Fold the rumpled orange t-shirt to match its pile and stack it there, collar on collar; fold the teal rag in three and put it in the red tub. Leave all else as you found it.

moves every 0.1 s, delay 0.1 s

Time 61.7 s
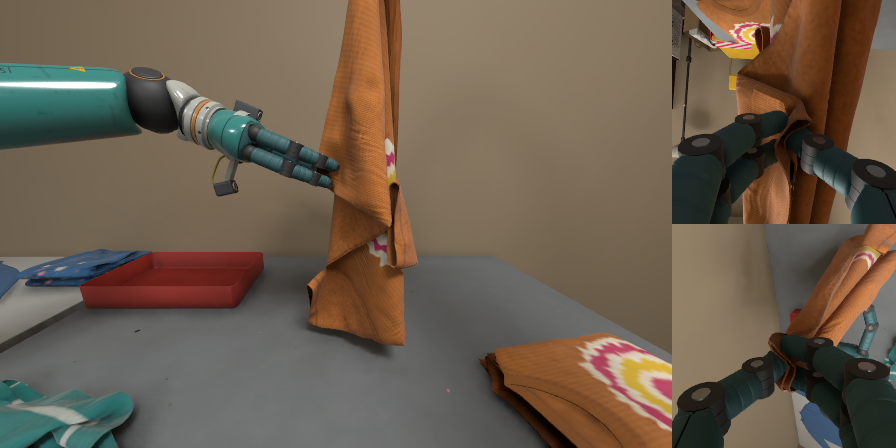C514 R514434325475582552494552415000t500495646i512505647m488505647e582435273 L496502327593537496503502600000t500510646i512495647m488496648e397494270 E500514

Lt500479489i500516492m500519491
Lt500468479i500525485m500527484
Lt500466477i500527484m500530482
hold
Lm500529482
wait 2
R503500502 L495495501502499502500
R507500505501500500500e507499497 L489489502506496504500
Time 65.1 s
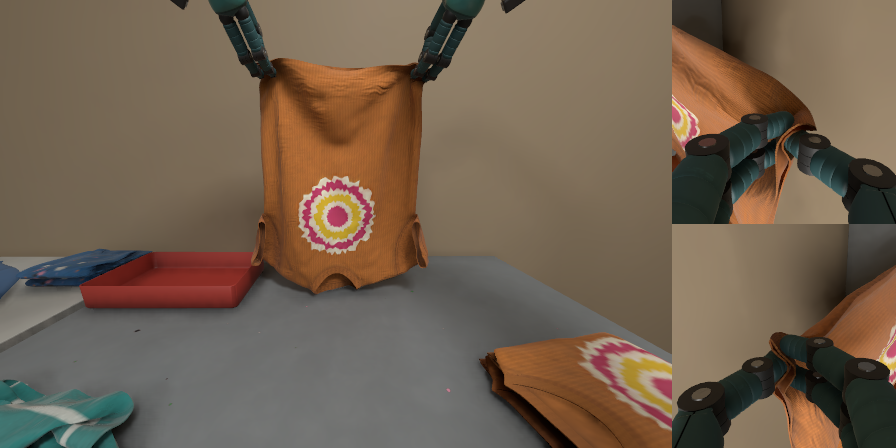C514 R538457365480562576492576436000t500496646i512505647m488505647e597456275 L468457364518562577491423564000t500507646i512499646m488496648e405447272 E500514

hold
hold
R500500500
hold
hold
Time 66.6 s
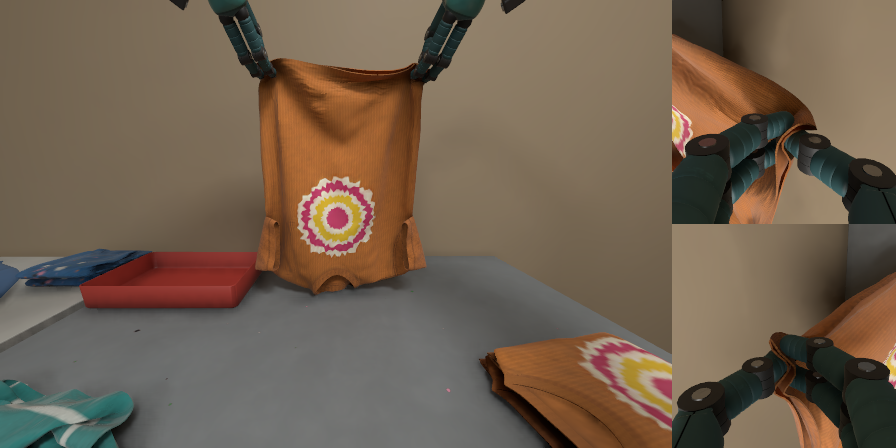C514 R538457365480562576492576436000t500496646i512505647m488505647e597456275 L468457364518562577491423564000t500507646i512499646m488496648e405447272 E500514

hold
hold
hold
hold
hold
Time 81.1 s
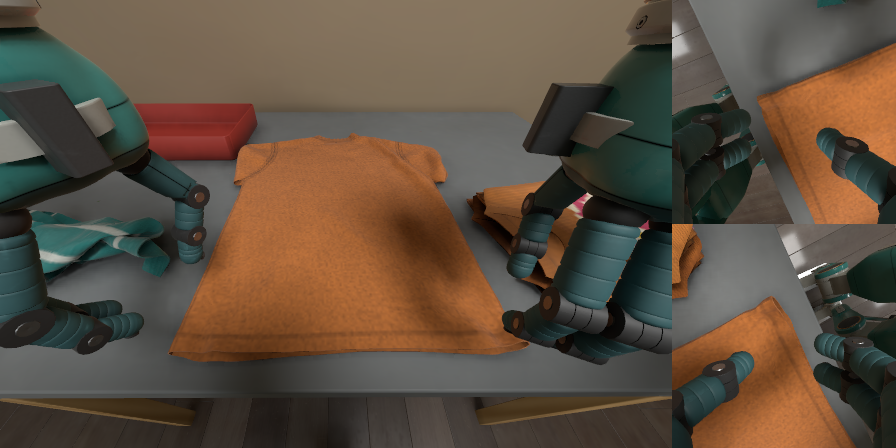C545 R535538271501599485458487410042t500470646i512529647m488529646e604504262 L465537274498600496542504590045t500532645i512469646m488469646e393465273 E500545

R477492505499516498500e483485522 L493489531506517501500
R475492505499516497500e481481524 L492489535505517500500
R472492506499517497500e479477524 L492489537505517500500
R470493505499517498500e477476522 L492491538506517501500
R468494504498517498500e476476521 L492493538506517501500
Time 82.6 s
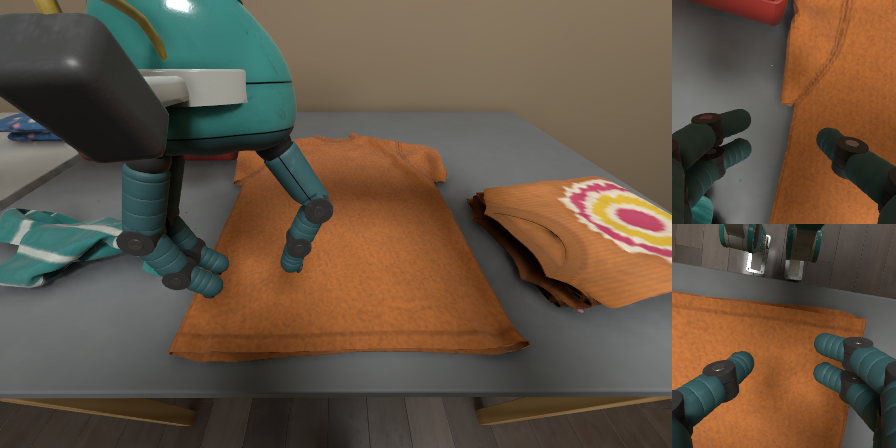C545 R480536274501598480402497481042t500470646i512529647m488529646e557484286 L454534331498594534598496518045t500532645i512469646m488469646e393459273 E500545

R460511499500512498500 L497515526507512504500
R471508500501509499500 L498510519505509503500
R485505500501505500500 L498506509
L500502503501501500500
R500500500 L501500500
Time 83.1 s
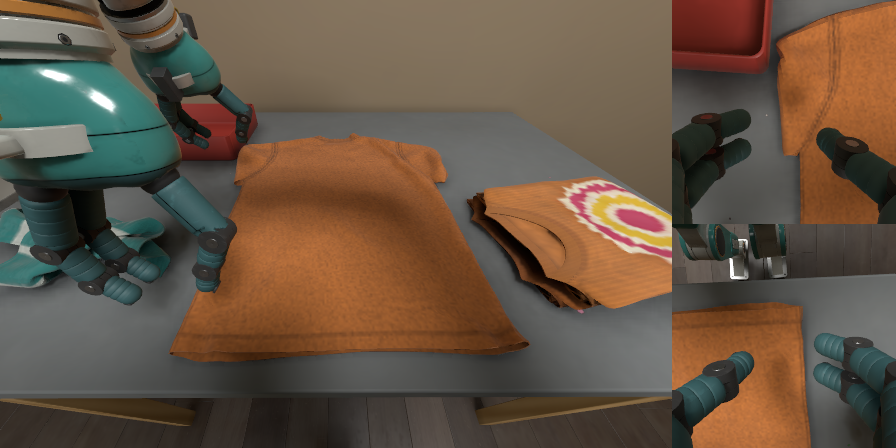C545 R464541274501598480400501498042t500470646i512529647m488529646e539486283 L453540341499591542600500501045t500532645i512469646m488469646e395463275 E500545

hold
hold
hold
R498506498501500499500t500501500i500499500 L501506505497500499500t500496500i500505500m500505500
R497512496503500498500t500510498i500493499m500493499 L502513510493500497500
R496518494506500498500t500503500i500497500m500497500 L502519514488500496500i500502500m500502500
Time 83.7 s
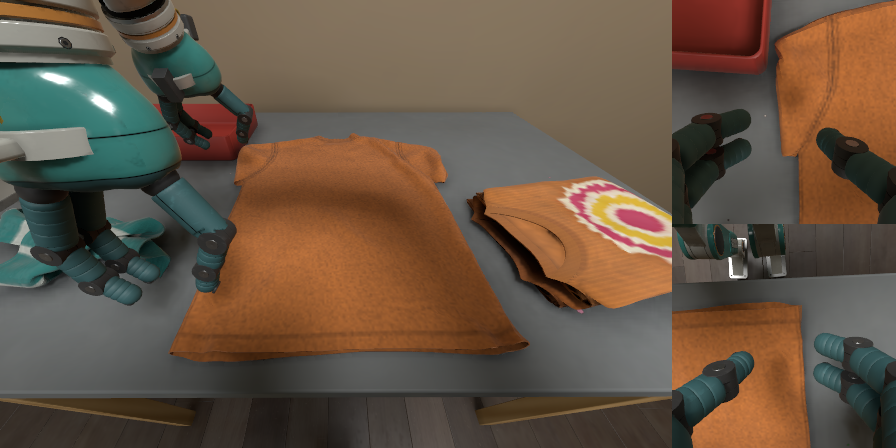C545 R464542273501598481400501498042t500470646i512529647m488529646e539486283 L453541342500591541600500501044t500531645i512470646m488470646e396464275 E500545

R495522495508500497500t500508498i500493499m500493499 L502522516486501496500t500487497i500509498m500510498
R496522495506500497500t500518494i500485496m500485496 L503521512489501496500t500496499i500503499m500503499
R498519497503500499500t500503500i500497500m500498500 L502518506493500497500t500489497i500509498m500509498
R500516498502500500500t500494502i500503501m500503501 L501515503t500506502i500497501m500496501
R501514499 L500513502
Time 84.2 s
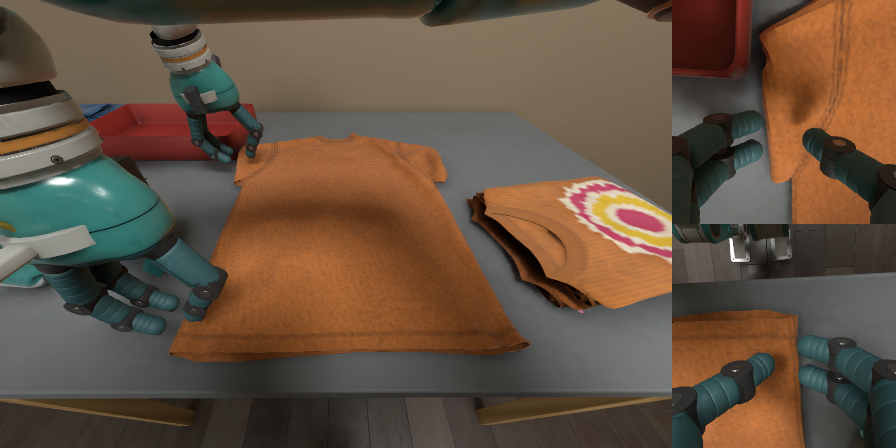C545 R462553271505599491400505498016t500484643i512518645m488518645e534490280 L454553348507598521600493501023t500520643i512479645m488479645e406472280 E500545

R500510499 L500509501
R500507500 L500506500
R500503500 L500503500
Rm500502501
hold
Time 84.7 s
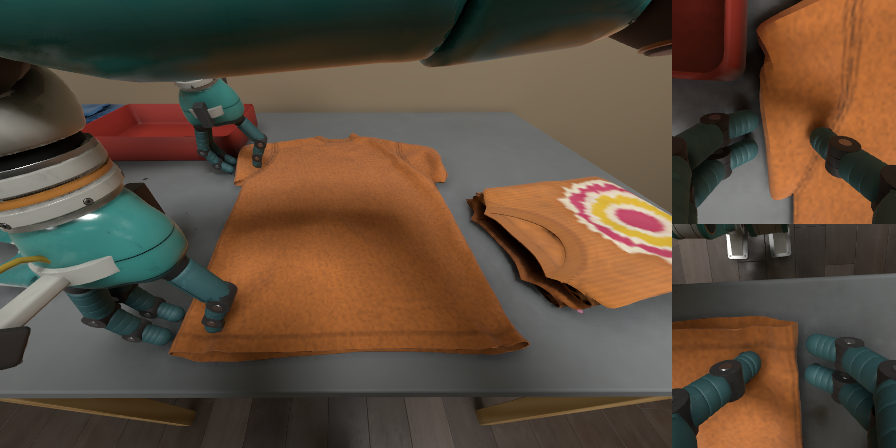C545 R462557271505600491400505498030t500475645i512523646m488522645e534492279 L454557348506597521600493501036t500527646i512475646m488474646e407474280 E500545

Rm500503502
Rt500504500i500497500m500499501 Lt500495500i500503501m500503501
R502502500i500496500m500498501 L501500500i500504501m500504501
R503502500t500504500i500496500m500497501 L503500500t500495500i500505500m500505500
R505502500t500504500i500496500 L504501500t500495500i500506500m500506500
R505503500t500504500i500496500m500496500 L504501501t500495500i500506500m500506500
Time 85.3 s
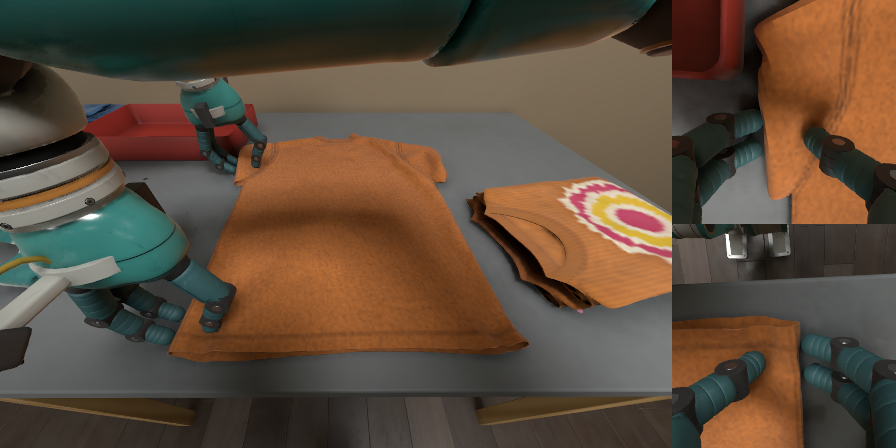C545 R462556271504600492400504498025t500479645i512520646m488521646e535492279 L455557348506597521600493501027t500522646i512478647m488477647e407474280 E500545

R505503500t500504500i500496500m500496500 L503500501t500495500i500506500m500505500
R505503500t500504500i500496500 L503500500t500495500i500506500m500505500
R505502501t500504500i500496500 L503500500t500495500i500506500m500505500
R505502501t500504500i500496500m500497501 L503500501t500495500i500506500m500505500
R504502500t500504500i500496500m500497501 L503500501t500495500i500506500m500505500
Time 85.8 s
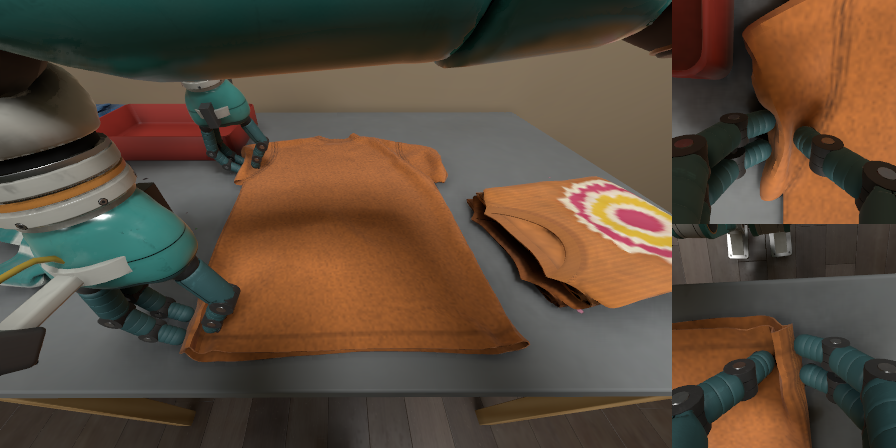C545 R464557271504600492400504498014t500485645i512514646m488518646e536492280 L457557348506597521600493501012t500515646i512487647m488484647e408474281 E500545

R504502500t500504500i500496500 L503500500t500495500i500506500m500505500
R505503500t500504500i500496500m500496500 L503500500t500495500i500506500m500505500
R505503500t500504500i500495500m500495500 L503500500t500494500i500506500m500505500
R505503500t500504500i500495500 L503500500t500494499i500507499m500506499
R505502501t500504500i500495500m500496500 L503501500t500493499i500507499m500506499
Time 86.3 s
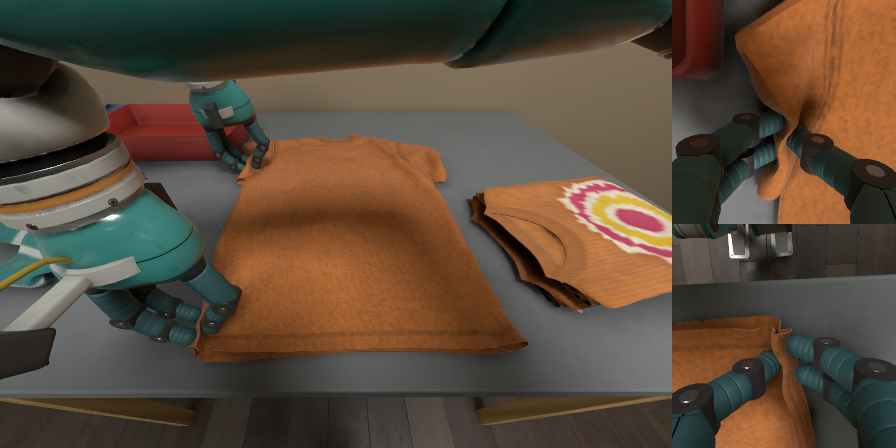C545 R465557271504600492400504498004t500491645i512509647m488515646e538492280 L458557348506597521600493501000t500509647i512493648m488490647e409474281 E500545

Rt500504500i500495500m500496500 Lt500498499m500507500
R502502500t500504501i500494500 Li500504498m500506499
Rt500505500i500493499m500496500 L501501501m500507499
Rt500501500i500497499 Lt500489496i500509496m500507497
Rt500500499m500495500 Lt500477488i500519491m500516492
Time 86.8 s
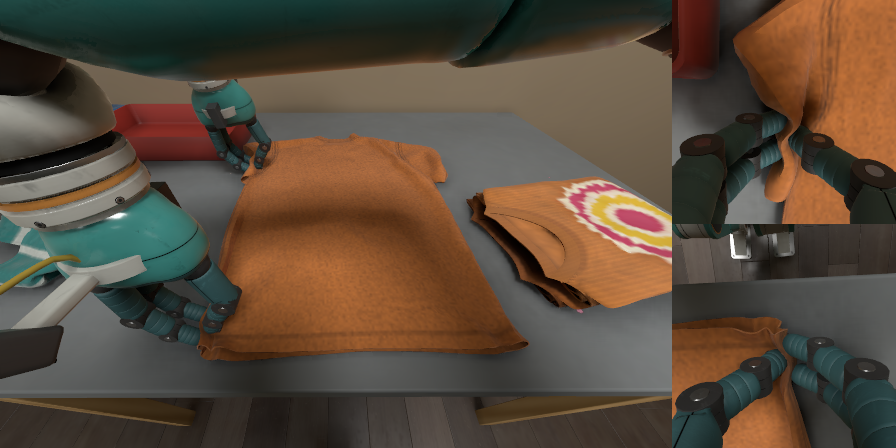C545 R466556271505600491400505498000t500494647i512507649m488512647e538492281 L459557348506597521600493501000t500510647i512494648m488494648e410474282 E500545

Rm500495500 L500501500t500467480i500527485m500524486
Rm500495500 Lt500465476i500530482m500526484
Rm500494500 Lt500468479i500528484m500524486
Rm500494500 Lt500473484i500523488m500520489
Rm500494499 Lt500479489i500519491m500515492
Rm500493499 Lt500482491i500516493m500512494
R503502500499501499500m500493499 L500499500
R504498501499501498500 L502494500501500499500m500513494
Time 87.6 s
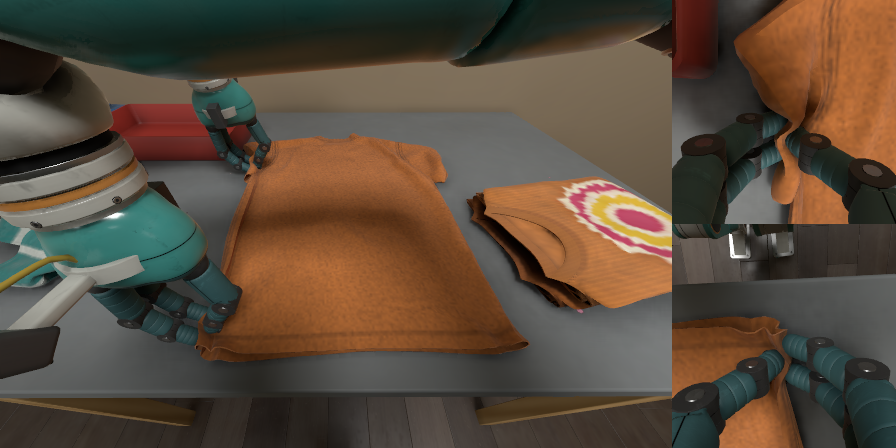C545 R466556271504600492400504498000t500492646i512506648m488507647e538492281 L459557348506597521600493501000t500508646i512495648m488495647e410474282 E500545

R504494501498500498500t500511495i500490496m500492496 L505488501502500499500i500516492
R505488501497500498500t500523487i500480490m500483490 L508482501504500498500
R507485500497501498500t500533478i500473484m500475484 L511479500504500497500
R510486500t500533478i500473484m500474485 L513480500504499497500
R512487501498500499500m500475485 L515482500504499497500
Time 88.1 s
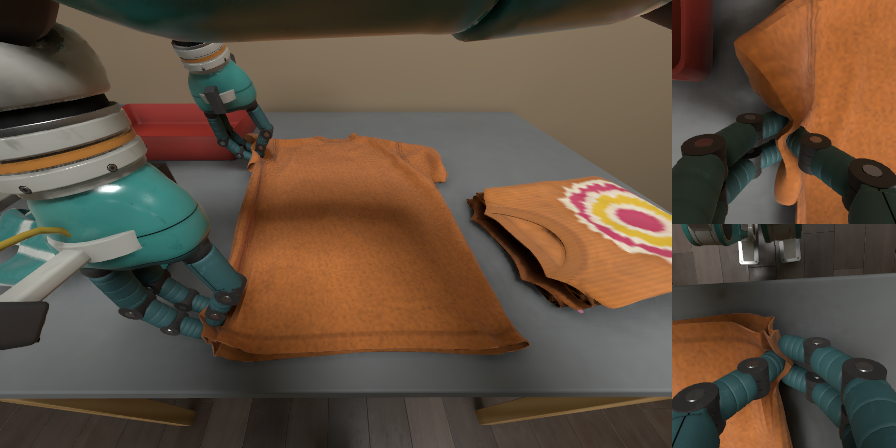C545 R469552271507599488400507499000t500493646i512504647m488505647e539490282 L462549348509596526599490501000t500508646i512495648m488494647e407471281 E500545

R514488500497500498500 L518483500504500496500
R515490500497500498500 L519486500504500496500
R516493500 L520492500504499496500
R517498500498501499500e516497504 L522498500505499495500
R518502500497501499500 L523502500505499495500
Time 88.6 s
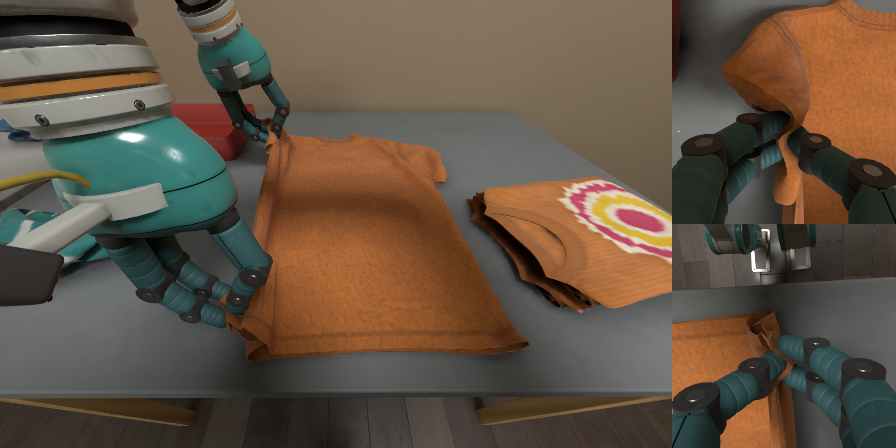C545 R476546271510598485400510499000t500494645i512503647m488505647e546488284 L472541349515593534599483501000t500508646i512495648m488494647e408468282 E500545

R516503500497500498500 L521505500504499496500
R513504500 L517506500503499497500
R509504499499500499500 L512506500503500497500
R504502500499500500500 L506504499
hold
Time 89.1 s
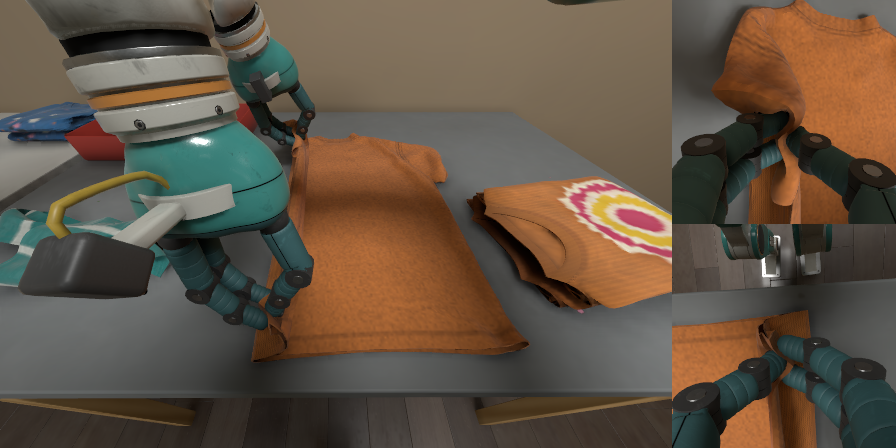C545 R484547271512597481401512499000t500494645i512503647m488505647e552488285 L482543349522589540597476501000t500508646i512495648m488494647e411471283 E500545

hold
hold
R500501499
hold
L499501501
R500500500
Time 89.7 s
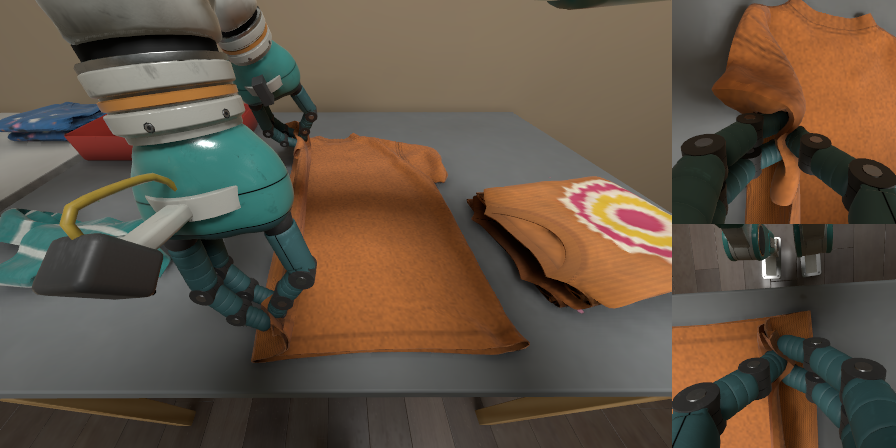C545 R484547271512597480401512499000t500494645i512503647m488505647e553488285 L483543348522589541597475501000t500508646i512495648m488494647e411472282 E500545

hold
hold
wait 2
R502502500 L503502500500499500500
R505503501 L506504500
R507506501500500501500 L509508500501499501500
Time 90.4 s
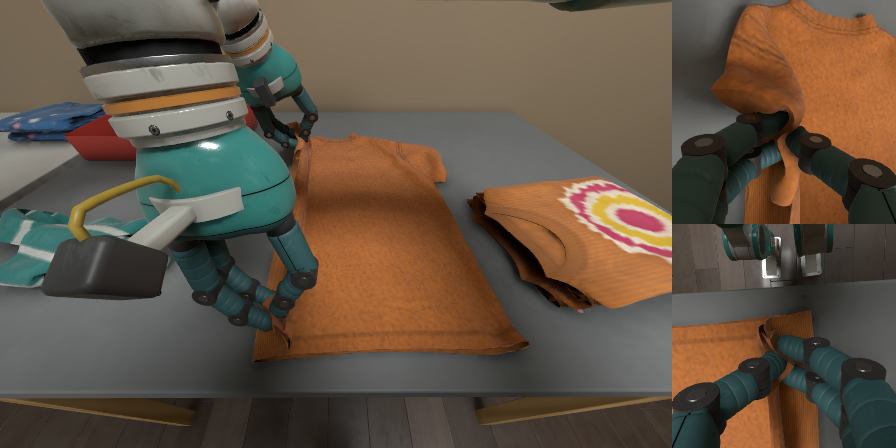C545 R485548271512597480401512499000t500494645i512503647m488505647e553489285 L483544349522589541597475502000t500508646i512495648m488494647e411472283 E500545

R508508501 L512511500
R508510500 L511513500
R507510500501500500500 L509512500501500500500
R505509501 L506511500e508503502
R503507501 L504509500
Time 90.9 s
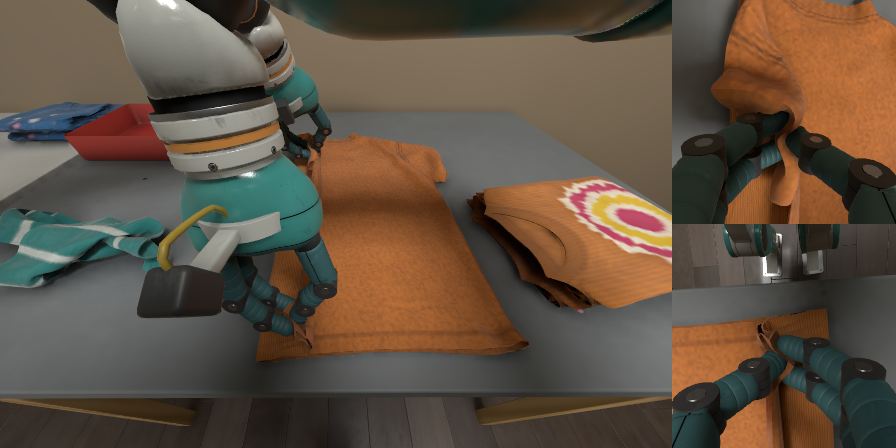C545 R489552271511598481401511499000t500494645i512503647m488505647e557491284 L489550349521588542597476502000t500508646i512495648m488494647e416476284 E500545

R501504500 L502504500
hold
R500500500
hold
Rt500531479i500475485 Lt500482491m500512494
Rt500520487i500485491m500485491 L501500500t500491494i500507495m500505496
Rt500498497i500506498m500505498 L502500500t500507498i500491498m500491499
Rt500481500i500521500m500520500 Lt500518499i500481499m500481500
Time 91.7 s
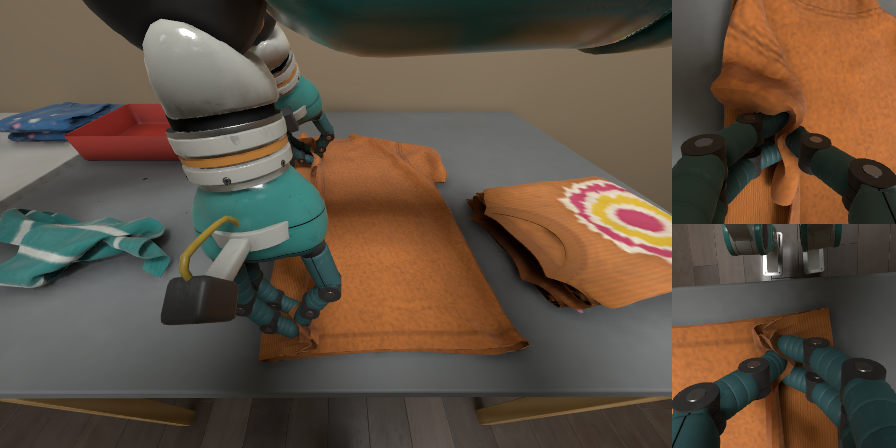C545 R489554272511598481401511499000t500493645i512503647m488505647e558492284 L489552348521588543597476502000t500508646i512495648m488494647e418476284 E500545

Rt500478501i500524501m500522501 L502500501t500520500i500479500m500480500
Rt500480502i500520501m500519501 L502500500
Rt500492500i500509500m500508500 L502500500t500506500i500493500m500494500
Ri500502500 L502500500t500501500
Rt500501500 L502500500
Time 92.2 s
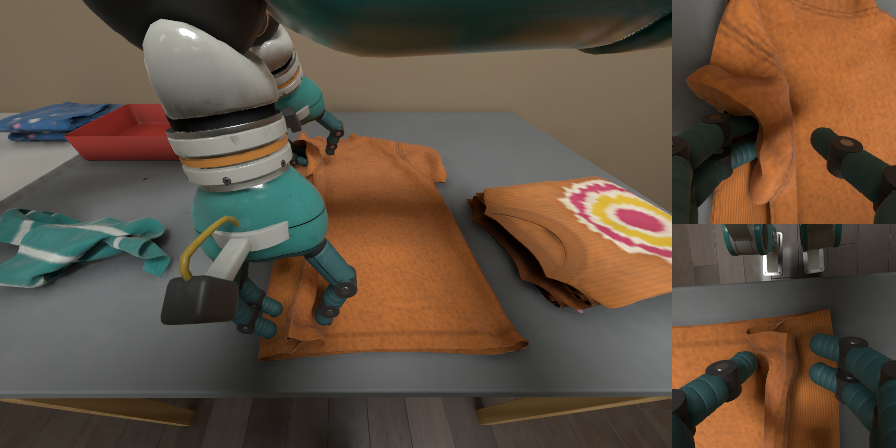C545 R489554272511598481401511499038t500472645i512527647m488526646e558492284 L490552349521588543597476502037t500528645i512474647m488474646e419476284 E500545

L502499500
L502499500
L501500500
hold
hold
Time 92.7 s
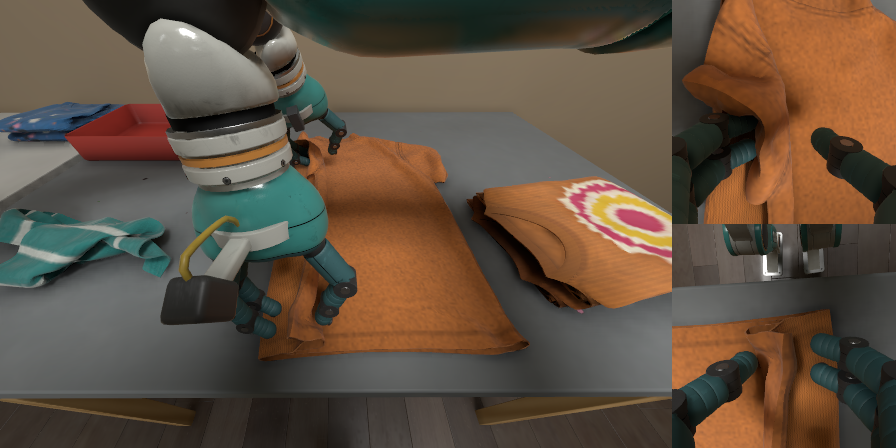C545 R489554272511598481401511499037t500473645i512526647m488526646e558492284 L491551349521588543597476502037t500528645i512474647m488474647e419476285 E500545

R503501500 L504500500
R507501500501500500500 L508501500
R512501500 L513501501501500500500
R515501500502500500500 L517501501
R516501500 L518500501501500500500
R515500501501499500500 L518500501501500500500
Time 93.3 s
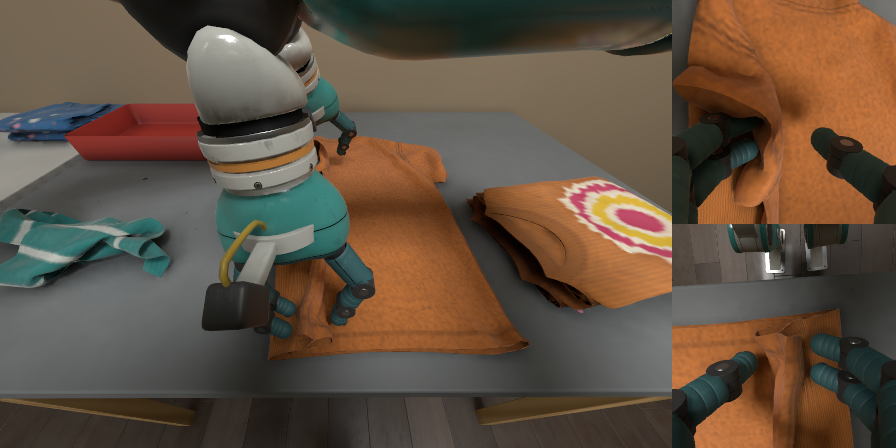C545 R494554272510598483401510499037t500473645i512526647m488526646e563492284 L497552349521588543597476501037t500528645i512474647m488474647e424477286 E500545

R515501501 L517500500501500500500
R514501500 L517499500501500500500
R511501500 L514499500501500500500
R508500501 L510500501501499500500
R504500500 L505500500
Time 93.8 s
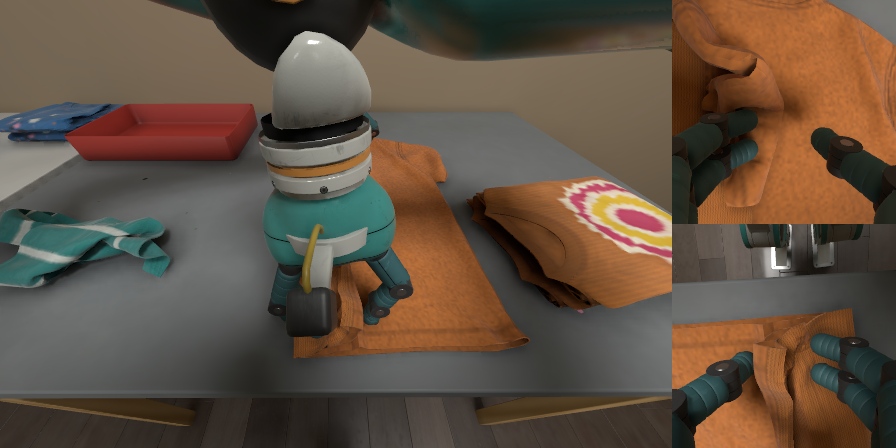C545 R502555272510598484401510498037t500473645i512526647m488527646e571491283 L506552349521587545597476501037t500528645i512474647m488474647e432478287 E500545

R502500500 L502500500
Rm500499500
hold
Rm500499501
hold
Rt500491500i500508500m500509500
R499500500t500483500i500517500m500520500
Rt500476500i500524500m500532498
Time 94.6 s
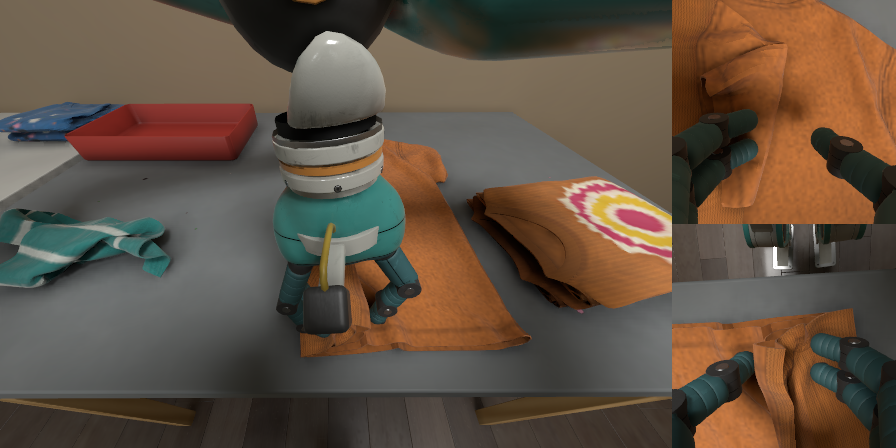C545 R503554272510598484401510498039t500471645i512527647m488527647e571491283 L507552349521587545597476502037t500528645i512474647m488474647e433478287 E500545

Rt500476500i500524500m500537497
Rm500533495
Ri500509499m500524495
hold
Rm500504499
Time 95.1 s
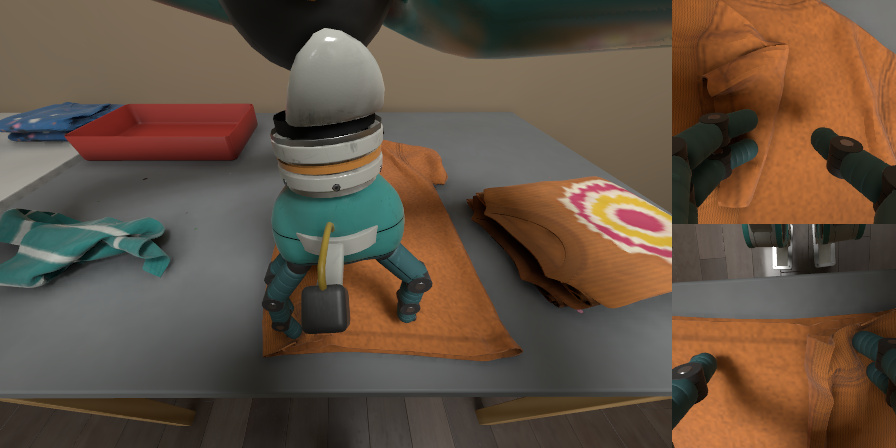C545 R502554272510598484401510498103t500443646i512556647m488569644e571491283 L507552349521587545597476502037t500528645i512474647m488474647e433478287 E500545

Rm500495502
Rm500486504
Rm500485504
R499500500m500485503
Rm500488502
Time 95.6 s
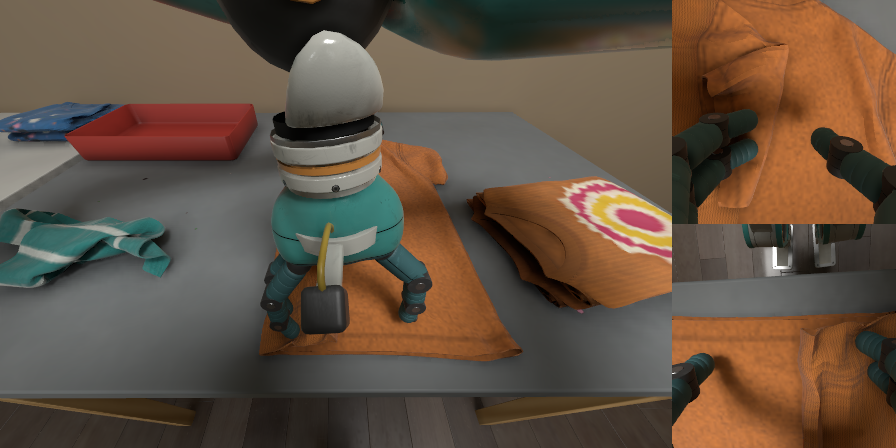C545 R502554272510598484401510498102t500442646i512557646m488565645e571491283 L507552349521587545597476502037t500528645i512474647m488474647e433478287 E500545

Rm500490501
R500500500m500492501
Rm500494501 L500500500
R499500500m500496501
Rm500498501
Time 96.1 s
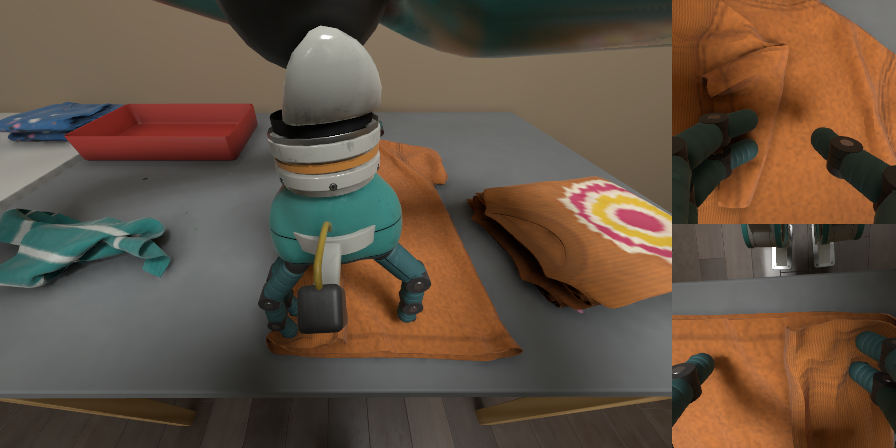C545 R502554272510598484401510498097t500442646i512557646m488554647e571491283 L507552349521587545597476502037t500528645i512474647m488474647e433478287 E500545

Rm500499501
R499501500m500501500
hold
R499500500m500503500
Rm500504500
R499500500m500504500
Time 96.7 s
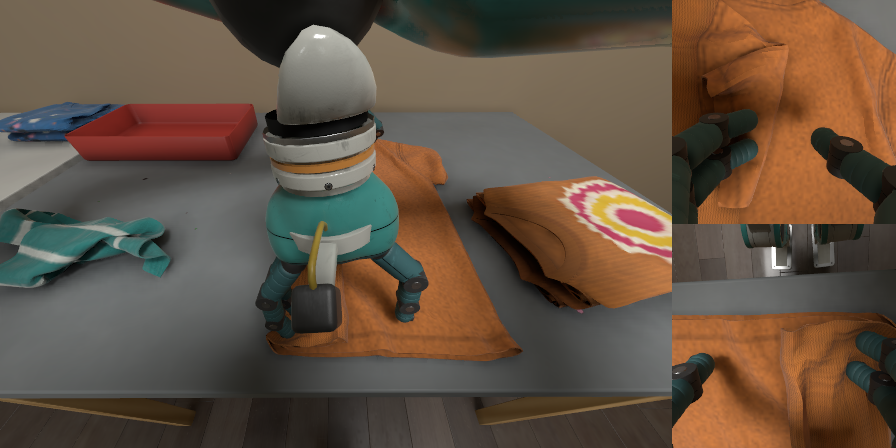C545 R501554272510598484401510498096t500442646i512557646m488553647e570491283 L507552349521587545597476502037t500528645i512474647m488474647e433478287 E500545

Rm500504500
R499500500m500504499
hold
R499500501
hold
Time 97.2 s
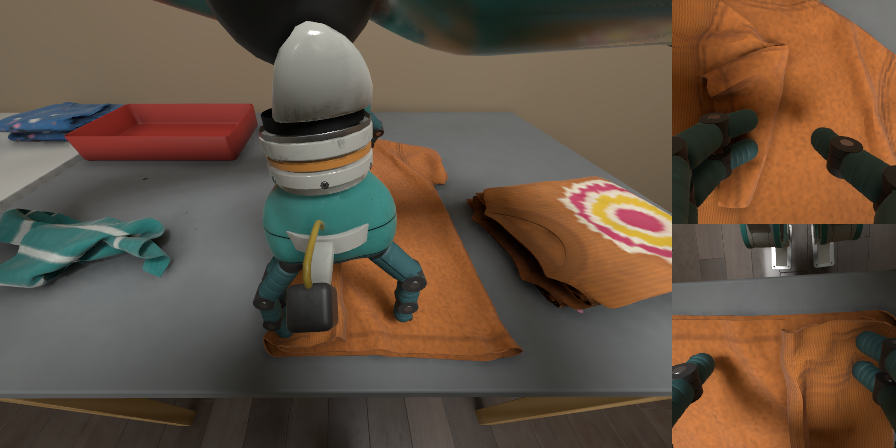C545 R501554272510598484401510498099t500442646i512557646m488558647e570491283 L507552349521587545597476502037t500528645i512474647m488474647e433478287 E500545

R499500500
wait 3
Rm500499500
hold
hold
R500495500t500509500i500491500m500491500 L500498500
R500488500t500512500i500487500m500487500 L500496500
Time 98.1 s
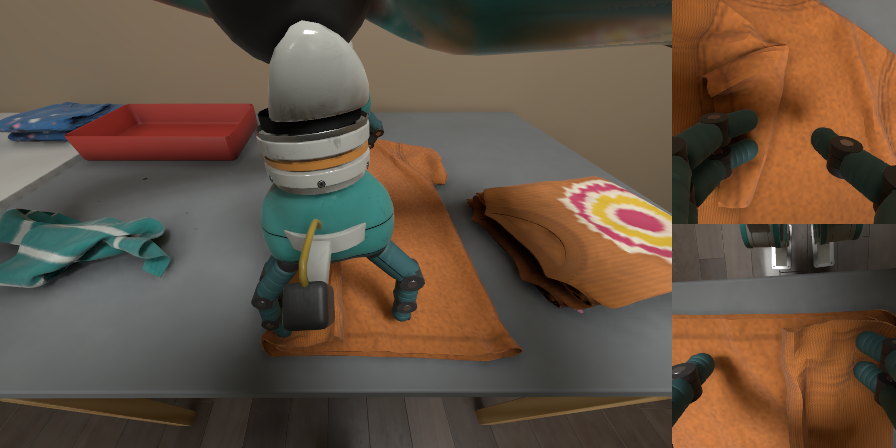C545 R501554272510598484401510498098t500442646i512557646m488557646e569491283 L507552349521587545597476502037t500528645i512474647m488474647e433478287 E500545

R501481500i500487500m500487500 L499494500
R501478500t500506500i500487500m500487500 L499493500
R502479501501500500500t500504500i500488500m500487500 L499493501
R504482502502500501500t500504500i500488500m500488500 L499493501
R511485505503500501500t500506500i500489500m500488500 L499494501
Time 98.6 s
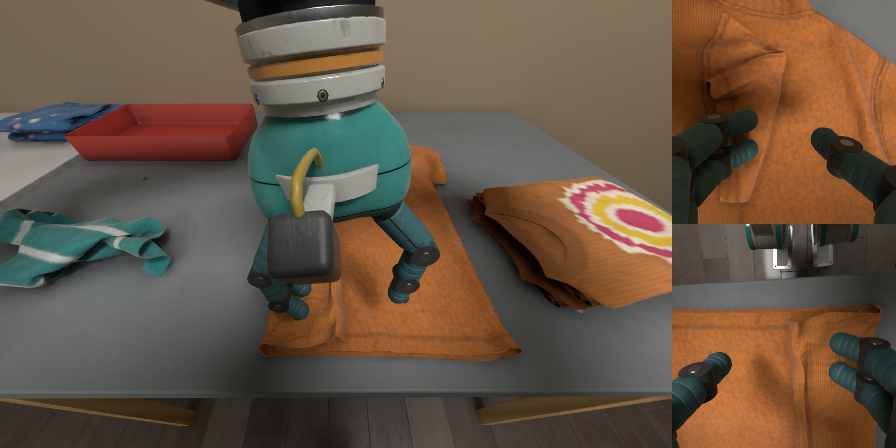C545 R502543273510598486400510498064t500455646i512536646m488536646e571485285 L507548349521587545597476502037t500528645i512474647m488474647e432476287 E500545

R519486508504500502500t500508500i500495500m500495500 L499494500
R528487512505500502500t500511500i500495500m500495500 L499495500
R535488516505500502500t500512500 L499495501
R540489519505500502500t500507499i500493499m500493499 L498496501
R543490521505500502500t500503500i500499500m500499500 L498496500
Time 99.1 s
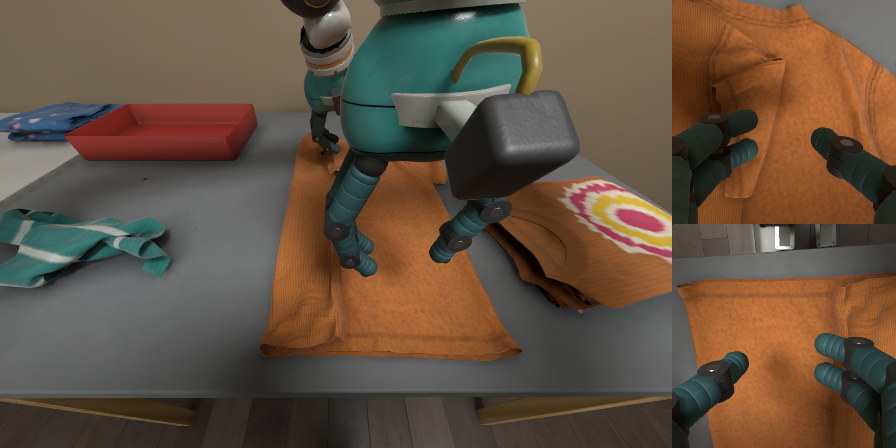C545 R515536279506600494400506499044t500468646i512529646m488529646e584480283 L506545350521587545597476502037t500528645i512474647m488474647e431475287 E500545

R544490524505500502500t500507498i500495499m500495499 L498496500
R544491526504499501500t500501500i500502500m500502500 L498496501
R541493527505499501500 L498496501
R537495527505500502500t500498501i500503501m500503501 L498496501
R530495528505500502500 L497496501
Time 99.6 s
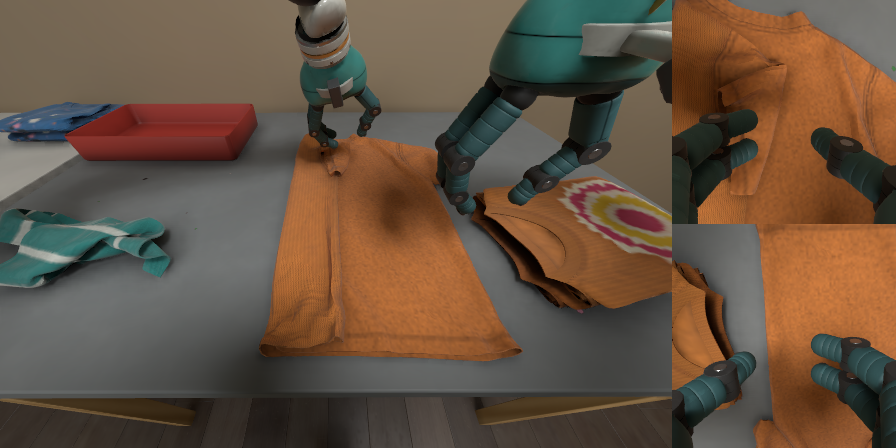C545 R538532293502600503400502499039t500471645i512527646m488527646e607473273 L505543350521587545597476502037t500528645i512474647m488474647e430474287 E500545

R522497529505500501500 L497496501
R514499529505500501500 L498496501501500501500
R508500529504500501500 L498497501501500502500
R506501531504500500500 L498497501501500502500
R504503533505500499500e493499507 L498497501501500502500
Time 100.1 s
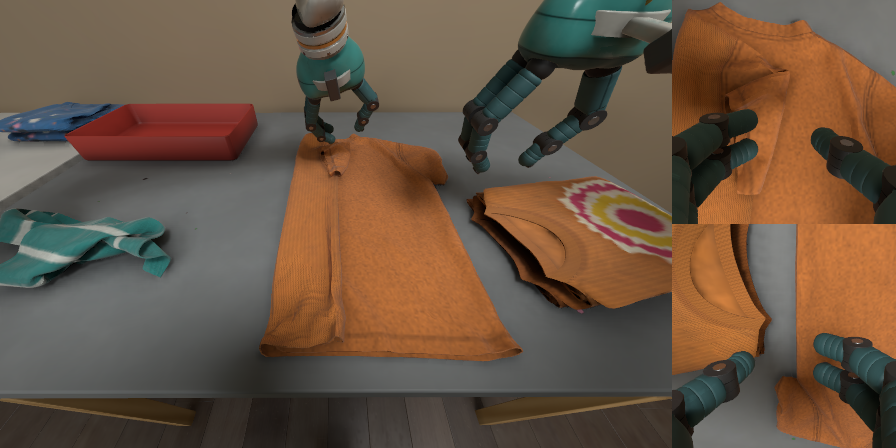C545 R547531310499599511400500499041t500471646i512528647m488528647e614470267 L504541351519587546597478501037t500528645i512474647m488474647e429472287 E500545

R503504534504500500500e491500508 L498497501501500503500
R503505537504500500500e490503508 L498497500502500503500
R504506539505500500500 L499496501502500503500
R503508539504500500500 L498497501501500502500
R502509542504500500500 L498497501501500502500
